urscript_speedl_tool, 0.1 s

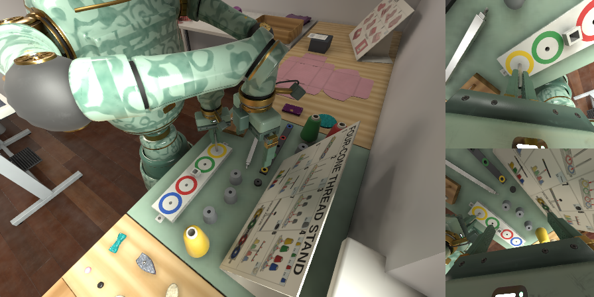R 51 361 326, 0 100 0, 43 0 -90, 110. L -57 523 506, 1 100 -1, -98 0 -19, 9. Base. Camera 604, -4 75 66, 100 6 0

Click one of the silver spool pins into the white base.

speedl(in_tool([0.000, 0.000, 0.000, 0.00, 0.00, 0.00]), a=5) # right
rq_move(0) # right
speedl(in_tool([0.000, 0.000, 0.000, 0.00, 0.00, 0.00]), a=5) # left
rq_move(191) # left
set_base([0.000, 0.000, 0.00])
